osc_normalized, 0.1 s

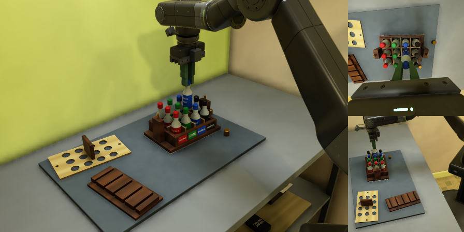R 442 -566 202, 0 0 -100, -67 -75 0, 16. Base. Camera 396 431 621, 8 -87 -48, -100 -8 -2

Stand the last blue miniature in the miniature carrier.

[-0.001, 0.000, -0.017, 0.000, 0.000, 0.000, 0.83, 0.000, 0.000, 0.000]
